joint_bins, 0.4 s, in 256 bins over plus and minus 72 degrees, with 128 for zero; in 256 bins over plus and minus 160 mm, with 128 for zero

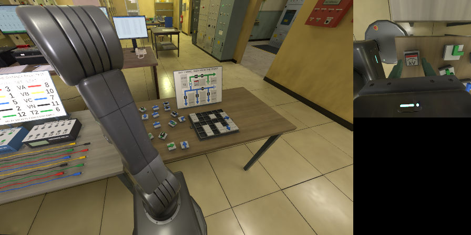R joints -32 23 127 0 30 -62, 315 80 857, 0 0 -100, 100 6 0, 51. Torso joints 422. Base. Head -16 43. Camera -90 -23 1469, 70 -20 -69, -28 -96 0

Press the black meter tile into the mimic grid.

128 134 129 128 121 128 25 128 128 128 128 128 128
